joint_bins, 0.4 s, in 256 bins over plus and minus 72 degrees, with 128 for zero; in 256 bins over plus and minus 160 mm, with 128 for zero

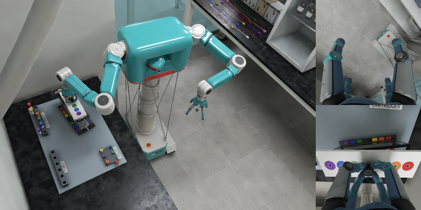R joints 70 35 118 134 102 96 -120, 55 -564 189, 0 1 -100, -79 61 0, 19, tips 0 -15 122, 15 0 122, 0 18 122, -17 0 123. L joints 68 43 -71 111 -104 88 -10, 394 139 151, 0 0 -100, 0 -100 0, 126, tips 0 73 123, 73 0 123, 0 -73 123, -73 0 123. Torso joints 504. Base. Camera 1141 -642 1483, -52 33 -79, 44 89 9

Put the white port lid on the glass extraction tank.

127 127 130 129 130 128 120 9 128 128 128 128 128 128 127 128 128 128 128 127 128 128 128 128 128 128 128 255 128 128 128 128 128 128 128 128 128 128 128 128 128 128 128 128
